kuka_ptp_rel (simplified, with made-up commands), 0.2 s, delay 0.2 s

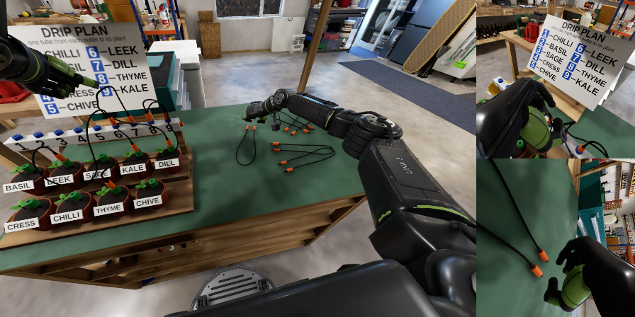R joints 82 34 -88 55 101 -38 -66, 717 -230 40, 49 -20 -85, 37 93 0, 13, tips 18 27 106, 17 67 107, 6 43 74, -10 41 66, -21 39 59. L joints 112 57 -83 110 60 -85 122, 563 255 324, 57 -40 -72, -57 -82 0, 11, tips 17 -29 106, 17 -65 107, 6 -44 74, -10 -40 66, -22 -39 60. Torso joints 375. Base. Camera 101 -16 492, 65 -14 -74, -21 -98 0

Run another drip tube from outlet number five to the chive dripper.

R: PTP_REL {A1 -0.47, A2 0.24, A3 -0.02, A4 0.39, A5 -0.23, A6 0.47, A7 0.09}
R: GRIP(12.9)
L: GRIP(11.4)
